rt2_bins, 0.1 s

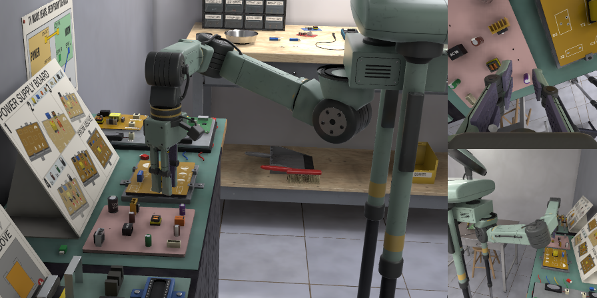R 601 220 81, 0 -1 -100, -39 -92 1, 28. Base. Camera 375 1487 669, 8 -93 -37, -100 -9 2

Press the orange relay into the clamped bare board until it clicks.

0 121 138 124 128 128 150 195 128 128 128
